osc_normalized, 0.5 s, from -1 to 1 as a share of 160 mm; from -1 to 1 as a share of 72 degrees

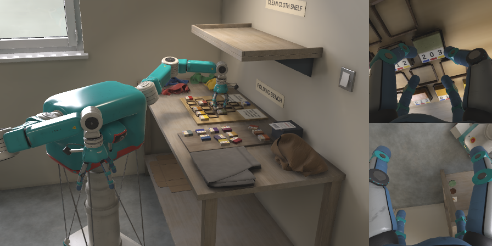R 419 -317 956, 0 1 -100, 0 100 1, 126, tips 0 -73 123, 72 0 123, 0 72 123, -72 0 123. L 165 763 873, 0 0 -100, 99 -17 0, 54, tips 0 34 123, 34 0 123, 0 -34 123, -33 0 123. Base. Camera 1366 -1002 1623, -59 71 -38, 77 64 1

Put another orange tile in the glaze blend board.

[0.000, 0.000, 0.000, 0.000, 0.000, 0.000, -1.00, 0.000, 0.000, 0.000, 0.000, 0.000, 0.000, 0.000, 0.000, 0.000, 0.000, 0.000, 0.000, 0.652, -0.227, 0.006, -0.001, -0.002, -0.531, 0.14, 0.000, 0.000, 0.000, 0.000, 0.000, 0.000, 0.000, 0.000, 0.000, 0.000, 0.000, 0.000, 0.000, 0.000, 0.000]
